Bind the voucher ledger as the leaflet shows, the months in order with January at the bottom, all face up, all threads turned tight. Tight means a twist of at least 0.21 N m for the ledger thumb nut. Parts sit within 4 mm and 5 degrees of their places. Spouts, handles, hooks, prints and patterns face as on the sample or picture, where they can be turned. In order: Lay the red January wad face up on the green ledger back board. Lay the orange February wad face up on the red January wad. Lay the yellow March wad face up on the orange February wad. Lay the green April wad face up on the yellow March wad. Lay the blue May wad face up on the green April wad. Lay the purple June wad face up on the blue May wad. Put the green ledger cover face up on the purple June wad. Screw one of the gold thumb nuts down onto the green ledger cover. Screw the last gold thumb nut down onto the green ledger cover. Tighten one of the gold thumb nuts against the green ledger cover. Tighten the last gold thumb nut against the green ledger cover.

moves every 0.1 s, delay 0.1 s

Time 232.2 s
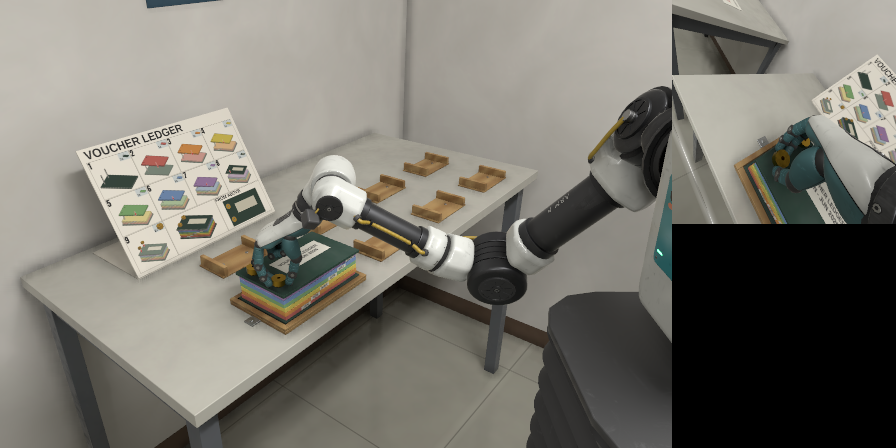C527 R470639471499600499407500536020t514529624i524564625m506564625r490540557l479540552e562624443

R500498499501553499500i498493498r500502499l500501499
R500498499500554499500
R500498499500554499500
R501498499501553498500
R501498499501554498500
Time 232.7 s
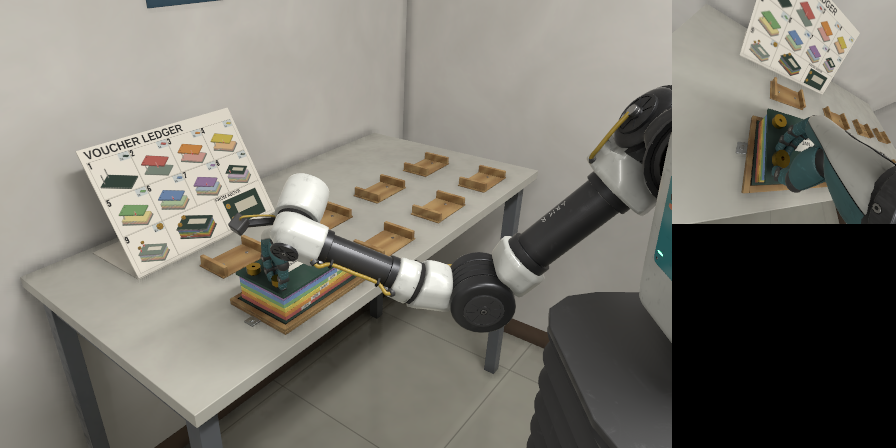C527 R470639471499600499476501597020t514529625i523564625m506564625r490542556l478542551e548617428

R500498499500553498500
R501498499500548499500
R501498499500540499500
R501498499500532499500
R501498499500529499500
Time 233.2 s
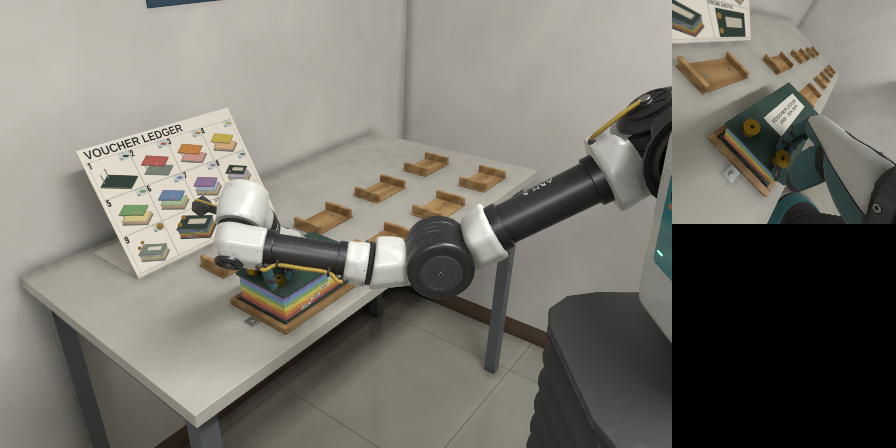C527 R470639471500600500559500581020t514529624i523564625m506564625r490542556l478542551e532597428

R502498499500522500500
R502497499499512500500
hold
hold
hold
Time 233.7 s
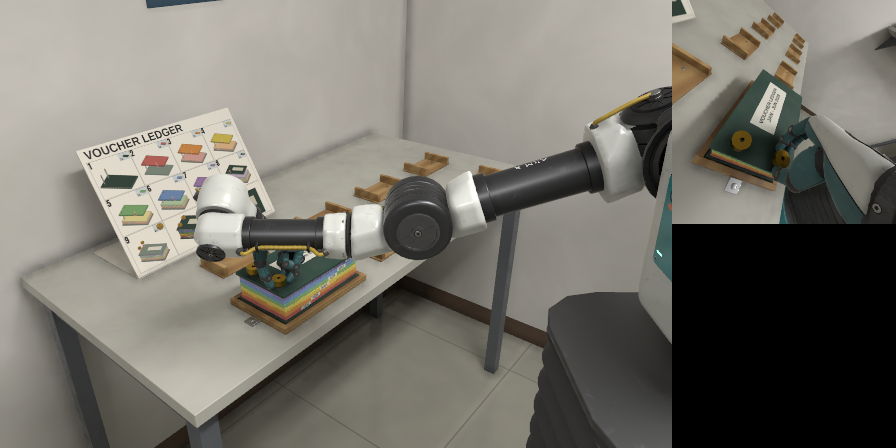C527 R470639471500600499574501567020t514529625i523564625m506564625r490542556l478542551e527587429

R502498498500498500500t504512497i499495498m500494498r500501500
R501497498500496500500t501504499i500498499m500498499
R501497499500486500500t500499500i500501500m500501500r500499500
R501497499500476500500t499497500i500503500m500503500r500499500
R502497499501470500500t499495500i500504500m500504500
